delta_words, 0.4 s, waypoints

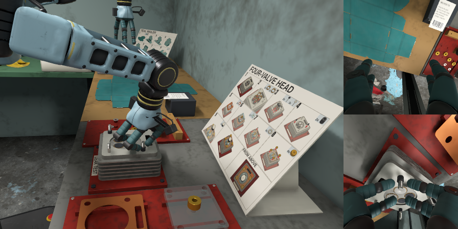R -69 327 558, -21 96 17, -62 0 -78, 19, tips 18 -17 108, 19 18 108, -19 15 108, -19 -15 108. L -197 123 1111, 0 100 0, 48 0 -88, 112, tips 19 66 131, 19 -66 131, -19 -66 131, -19 66 131. Base. Camera 1213, 3 38 92, 100 -7 0

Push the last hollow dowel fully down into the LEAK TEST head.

R up 5 tipaway 0 close 2t500500501i500499501m500500500r500498501 L right 1 tipaway 0 B500500500
